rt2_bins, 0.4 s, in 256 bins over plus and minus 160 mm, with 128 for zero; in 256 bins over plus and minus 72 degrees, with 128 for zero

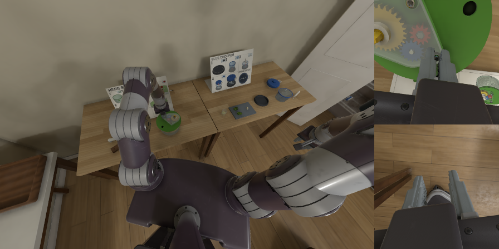R 337 -477 316, 23 -25 -94, -72 -70 1, 34. L 470 274 133, 0 0 -100, -46 89 0, 8. Base. Camera 8 13 871, 50 10 -86, 20 -98 0

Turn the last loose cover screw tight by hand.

0 128 128 128 128 128 128 163 128 128 128 128 128 127 193 128 128 128
